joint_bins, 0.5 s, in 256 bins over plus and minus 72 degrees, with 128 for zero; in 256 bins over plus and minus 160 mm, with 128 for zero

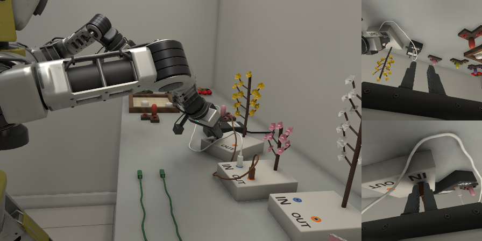R joints 102 3 -119 73 -116 42 -107, 624 56 60, 67 22 -71, -32 95 0, 11. L joints 89 70 -61 134 -110 88 -121, 434 250 228, 71 -3 -71, 4 100 0, 25. Torso joints 359. Base. Camera 152 -779 385, 36 89 -29, 93 -37 4

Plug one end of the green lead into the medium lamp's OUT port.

131 130 129 134 129 130 130 58 128 128 128 128 128 128 128 58 128 128 128 128
